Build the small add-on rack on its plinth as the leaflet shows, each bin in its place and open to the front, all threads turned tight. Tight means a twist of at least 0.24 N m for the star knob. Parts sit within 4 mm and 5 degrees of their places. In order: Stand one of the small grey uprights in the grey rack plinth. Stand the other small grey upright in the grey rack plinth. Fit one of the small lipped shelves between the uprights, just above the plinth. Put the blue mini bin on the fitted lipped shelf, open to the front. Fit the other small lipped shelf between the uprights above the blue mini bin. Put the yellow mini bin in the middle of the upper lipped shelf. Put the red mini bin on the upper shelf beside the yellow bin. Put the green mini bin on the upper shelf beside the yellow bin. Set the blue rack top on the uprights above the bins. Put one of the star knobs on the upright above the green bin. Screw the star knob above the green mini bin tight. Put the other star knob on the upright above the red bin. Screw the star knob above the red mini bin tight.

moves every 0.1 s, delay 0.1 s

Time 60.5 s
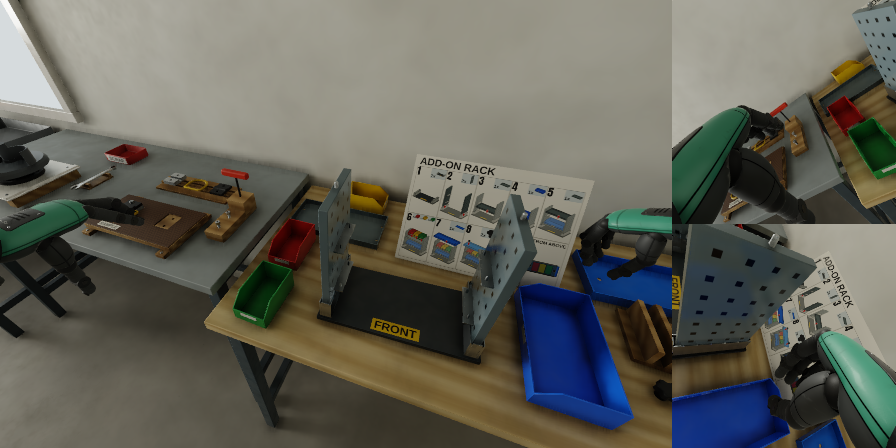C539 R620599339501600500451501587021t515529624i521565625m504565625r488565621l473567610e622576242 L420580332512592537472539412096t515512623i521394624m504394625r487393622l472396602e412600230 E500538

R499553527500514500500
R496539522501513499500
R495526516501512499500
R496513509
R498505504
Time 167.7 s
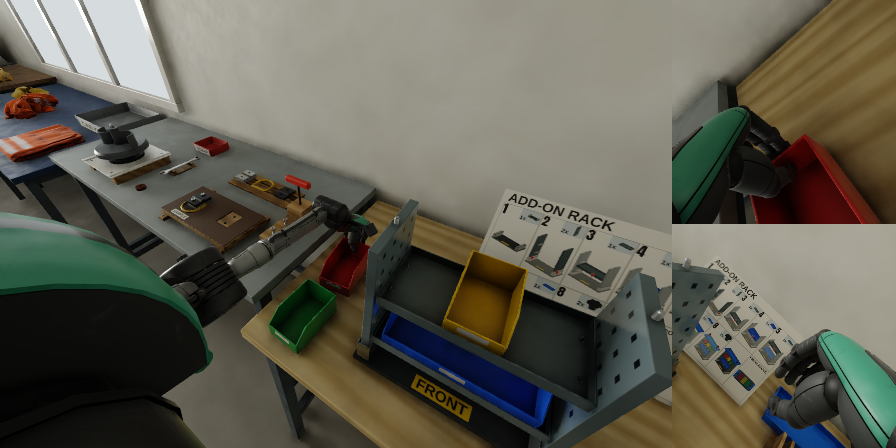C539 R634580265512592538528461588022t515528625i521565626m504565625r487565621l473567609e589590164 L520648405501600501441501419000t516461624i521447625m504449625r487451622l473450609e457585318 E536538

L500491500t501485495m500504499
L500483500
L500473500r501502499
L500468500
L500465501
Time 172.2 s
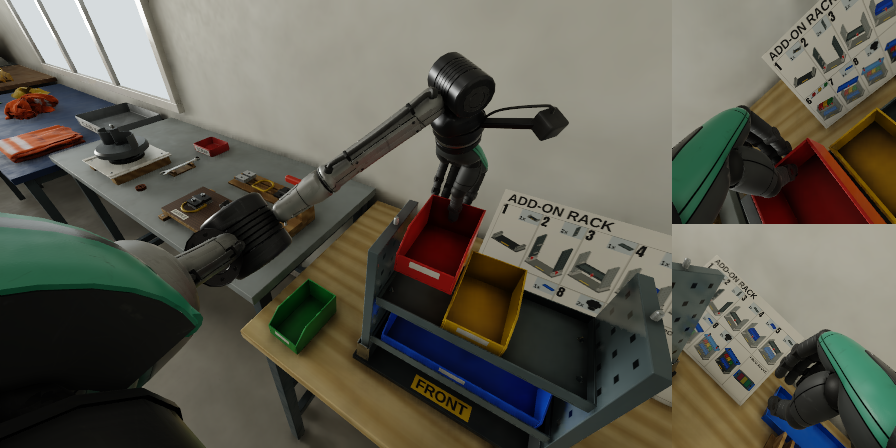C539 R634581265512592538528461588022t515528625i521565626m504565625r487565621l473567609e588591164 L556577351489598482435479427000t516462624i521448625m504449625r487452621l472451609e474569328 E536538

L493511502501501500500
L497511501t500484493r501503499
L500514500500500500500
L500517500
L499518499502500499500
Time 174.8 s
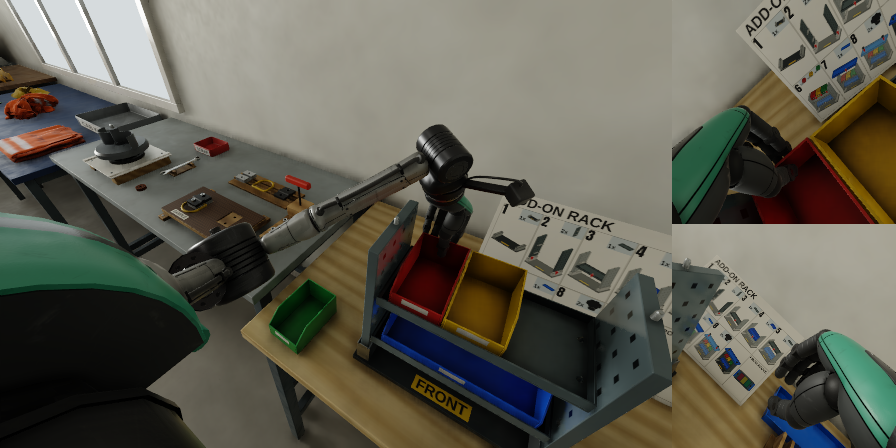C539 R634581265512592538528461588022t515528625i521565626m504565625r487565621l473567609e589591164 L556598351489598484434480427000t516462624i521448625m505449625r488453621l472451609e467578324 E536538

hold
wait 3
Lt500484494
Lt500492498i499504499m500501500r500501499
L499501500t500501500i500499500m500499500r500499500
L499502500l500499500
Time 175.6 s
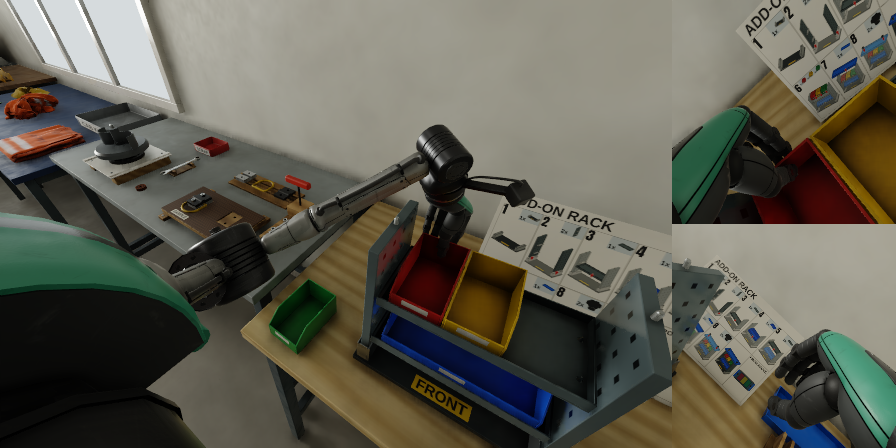C539 R634581265512592538528461588022t515528625i521565626m504565625r487565621l473567609e589591164 L556598351489598484434480427000t516462624i521448625m505449625r488453621l472451609e467578324 E536538

Lt500501500i500498500m500498500r500498500l500498500
Lt500502500i500498500m500497500r500497500l500497500
Lt500503500i500497500m500496500r500496500l500496500
Lt500509500i500490500m500489500r500486501l499487500
Lt499506500m500490500r500489500
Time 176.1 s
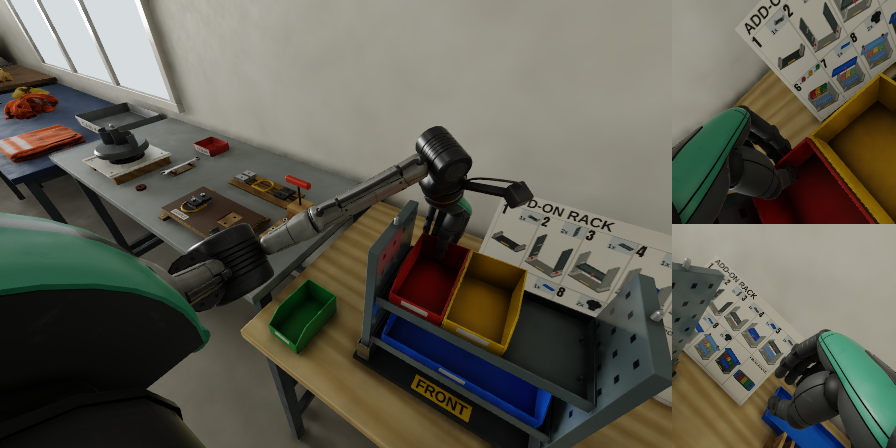C539 R634581265512592538528461588022t515528625i521565626m504565625r487565621l473567609e589591164 L556598350489598484434480427005t516465624i521445625m505446625r488449621l473448609e467578323 E536538

Lr500491500
Lr500495500l501494500
hold
hold
hold
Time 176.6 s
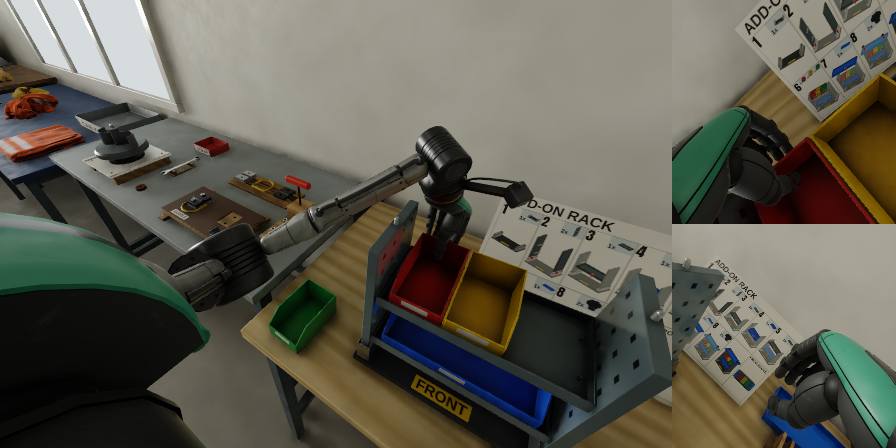C539 R634581265512592538528461588022t515528625i521565626m504565625r487565621l473567609e589590164 L556598350489598484434480427021t515471624i521435625m504436625r488436622l472434609e467578323 E536538

hold
L500495500
L500487500
L500478500
L500471500
L500473500
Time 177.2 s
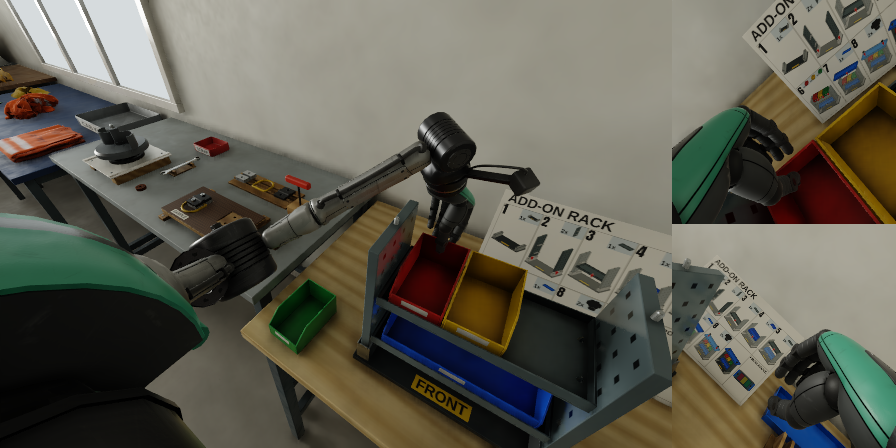C539 R634581265512592538528461588022t515528625i521565626m504565625r487565621l473567609e589590164 L555592350489598484434480427021t515472624i521435625m504436625r488435622l473433609e468576324 E536538

L500479500
L500488500
L500494500
hold
hold
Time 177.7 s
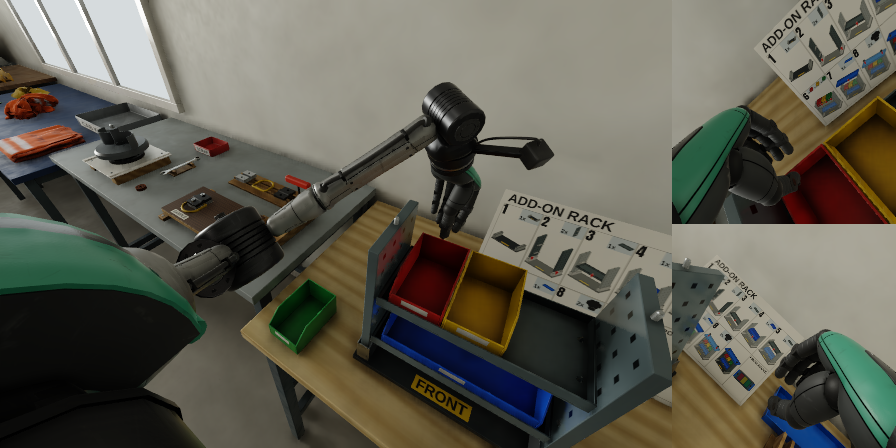C539 R634581265512592538528461588022t515528625i521565626m504565625r487565621l473567609e589590164 L555585351489598484434480427021t515472624i521435625m504436625r488435622l473433609e471573326 E536538

L501498500500501500500
L504491504500505499500
L507481509501509499500
L505467514502514498500
L498457515502517498500
L483455512502515497500
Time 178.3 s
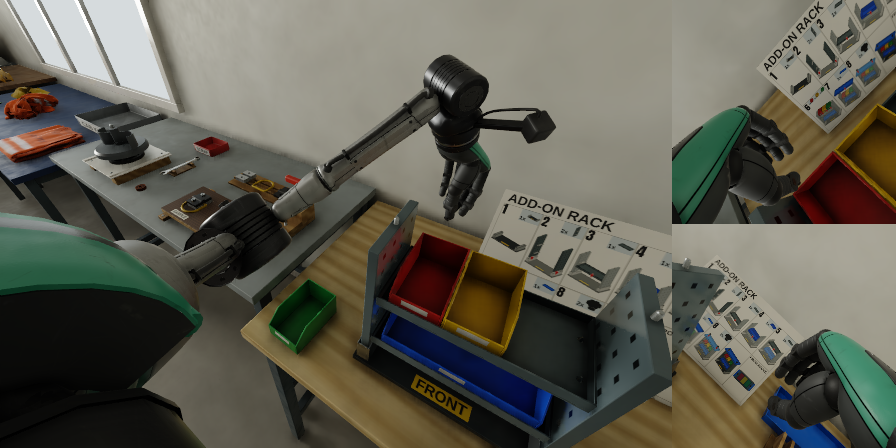C539 R634581265512592538528461588022t515528625i521565626m504565625r487565621l473567609e589591164 L557575355488598487424483438021t515472624i521435625m504436625r488435622l473433609e473569328 E536538

L468460507502510497500
L453471502503504497500e461494506
L442482499503499497500e444495504
L436498497502495497500e434502496
L436512496502492498500
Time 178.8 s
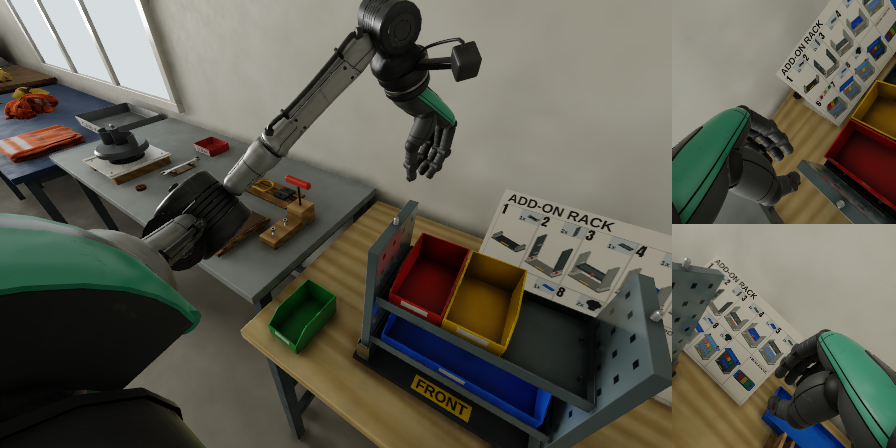C539 R634581265512592538528461588022t515528625i521565626m504565625r487565621l473567609e588590164 L536560357492599494417490445021t515472624i521435625m504436625r488435622l473433609e459562332 E536538

L441526497502490498500
L447537498501490499500
L455545500501491499500e441510465
L462548502502492499500e452509463
L469552504502493500500
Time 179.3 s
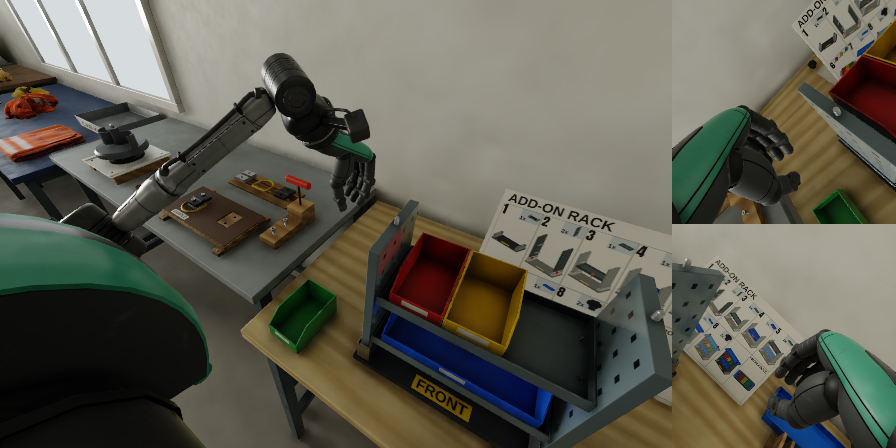C539 R634580265512592538528460588022t515528625i521565626m504565625r487565621l473567609e589590164 L510576357497600496426495433021t515472624i521435625m504436625r488435622l473433609e425567319 E536538

L474555506501493500500
L479560507501494500500
L483562508501494500500
L487562509501495500500
L490561510502496500500
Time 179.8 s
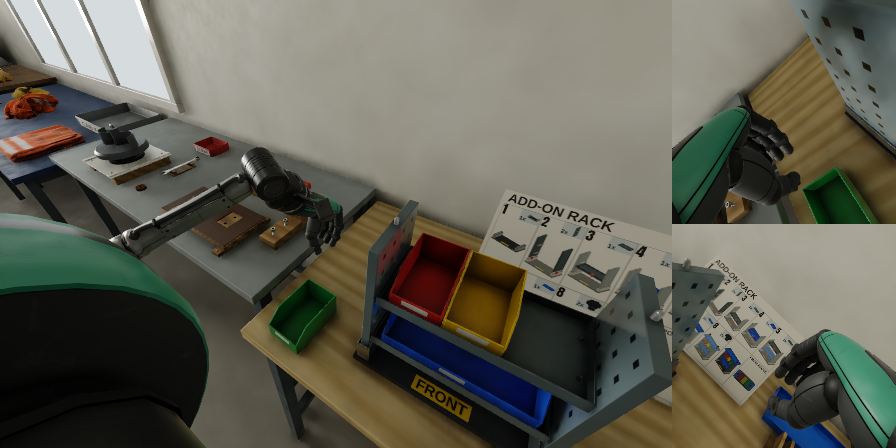C539 R634581265512592538528461588022t515528625i521565626m504565625r487565621l473567609e589591164 L498606360499600498435498424021t515472624i521435625m504436625r488435622l473433609e411574302 E536538

L493557510502497500500
L495552509
L497540507501498499500
L499527505
L500514503
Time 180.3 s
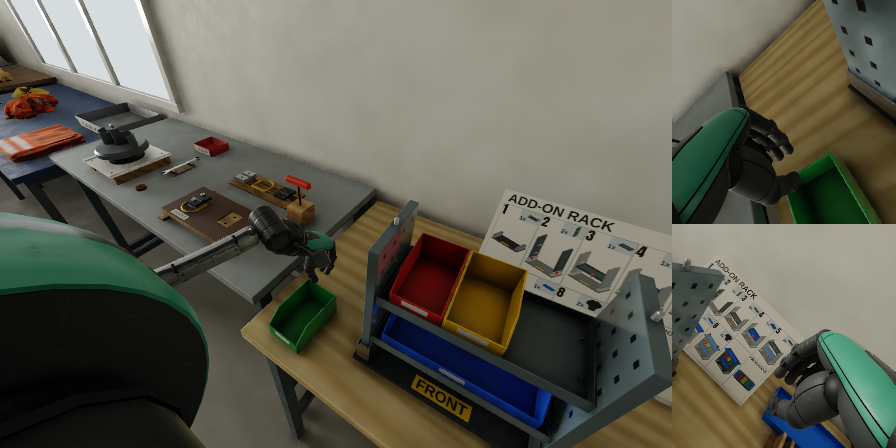C539 R634581265512592538528461588022t515528625i521565626m504565625r487565621l473567609e589591164 L496631365500600500438500422021t515472624i521435625m504436625r488435622l473433609e413582295 E536538

hold
hold
hold
L500509499500499499500
L500519498
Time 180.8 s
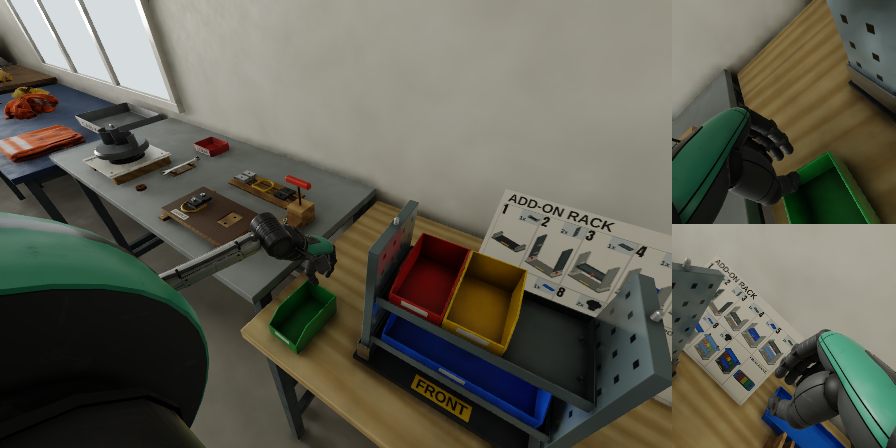C539 R634581265512592538528461588022t515528625i521565626m504565625r487565621l473567609e589591164 L496634366500600500438500421021t515472624i521435625m504436625r488435622l473433609e414583294 E536538

L500527498500499499500
L500528500
L500526500
L500520500
L500511499
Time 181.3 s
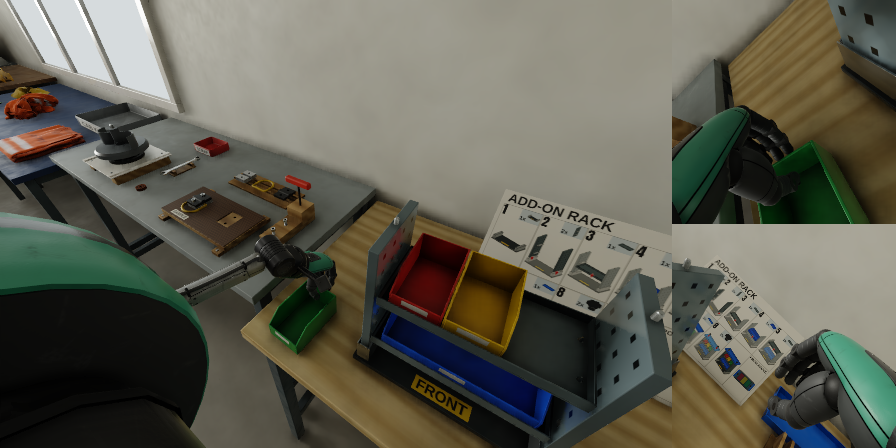C539 R634581265512592538528461588022t515528625i521565626m504565625r487565621l473567609e589591164 L496647365501600500439501421021t515472624i521435625m504436625r488435622l473433609e416588291 E536538

hold
L500500500
hold
Lt500496500i500503500m500502500r500503500l500502500
Lt500494500i500505500m500505500r500505500l500505500
Li500505500r500505500
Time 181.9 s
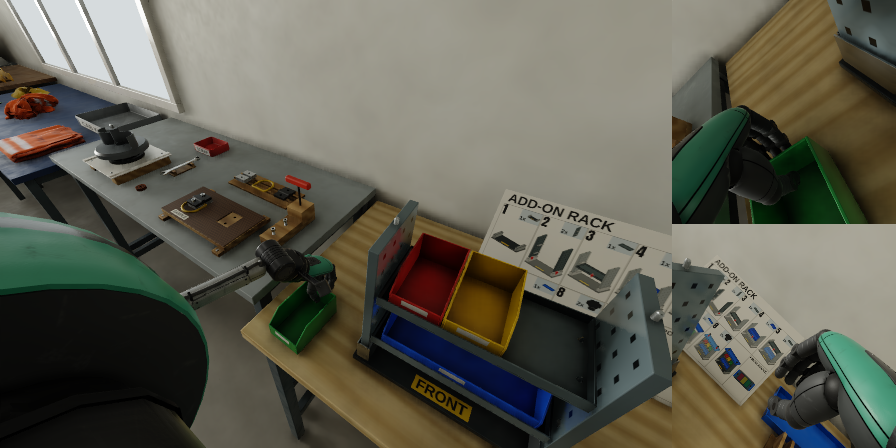C539 R634581265512592538528461588022t515528625i521565626m504565625r487565621l473567609e589591164 L496649365502600500439501421018t515470624i521437626m505437625r488437622l473434609e417589291 E536538

Lt500495500i500506500m499505500r500505500l500505500
Lt500496500i500506500m499505500r500505500l500505500
Lt500496500i500506500m500505500r500506500l500505500
Lt500495500i500506500m500505500r500506500l500505500
Lt500495500m500505500r500505500l500505500
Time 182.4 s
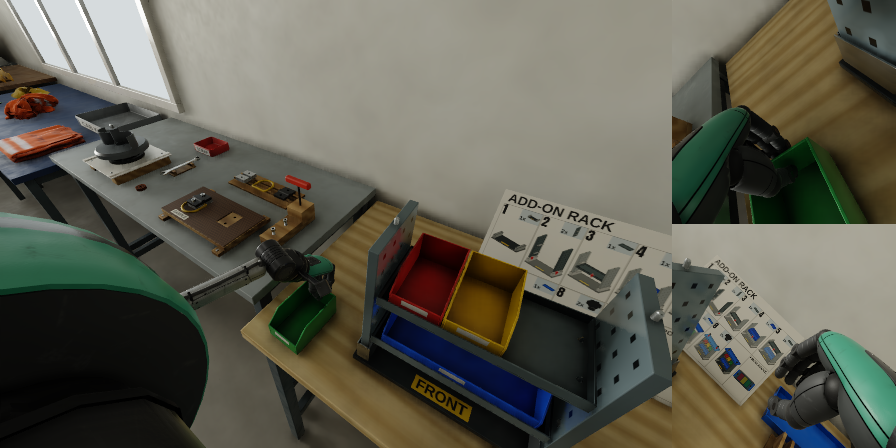C539 R634581265512592538528461588022t515528625i521565626m504565625r487565621l473567609e589591164 L496649365502600500439501421002t515463625i521445626m504445625r488445622l472443609e417589291 E536538

Lt500497499i500503499m500501500r500505500l500506500
Lt501491496i500505497m500501498r500502499l500505500
Lt502484493i499508496m501502498r500503498
Lt502482493i499510496m501503498r500503499
Lt501484494r500502499
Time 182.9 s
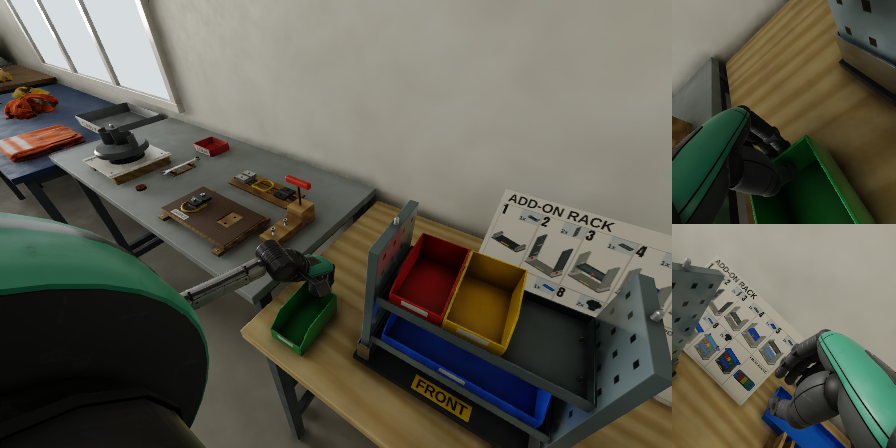C539 R634581265512592538528461588022t515528625i521565626m504565625r487565621l473567609e589591164 L496649365501600500439501421000t516460624i521447626m504447625r487449622l472450609e417589291 E536538

hold
L500498500r501502499
L500491500
L500483500
L500474500
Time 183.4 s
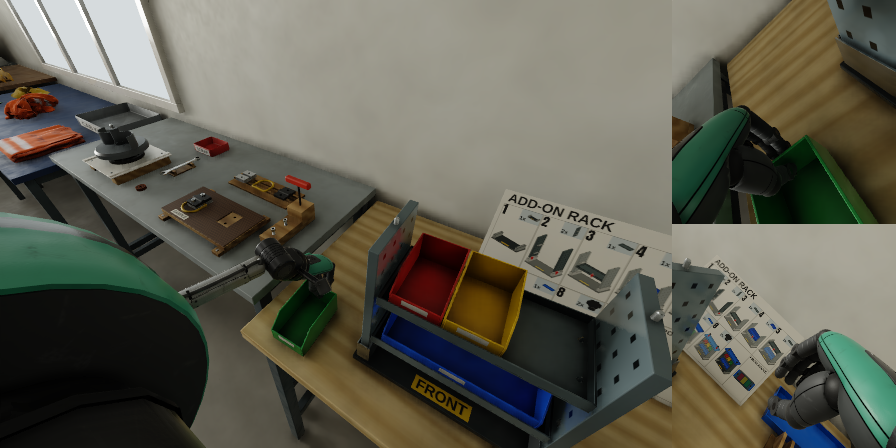C539 R634581265512592538528461588022t515528625i521565626m504565625r487565621l473567609e589591164 L496647365502600500439501421000t516460624i521447626m505447624r488449622l472450609e416588291 E536538

L501468500
L501465500
L500467500
L500473501
L500482500
